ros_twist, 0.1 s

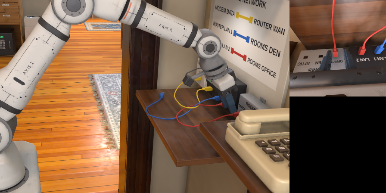R 739 -68 948, 46 -2 -89, 6 100 1, 30. Camera 154 -910 1370, 32 87 -38, 94 -32 5

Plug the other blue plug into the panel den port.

twist: {linear: {x: -0.075, y: 0.195, z: 0.010}, angular: {x: 0.01, y: -0.03, z: 0.64}}
gripper: {position: 0.030}
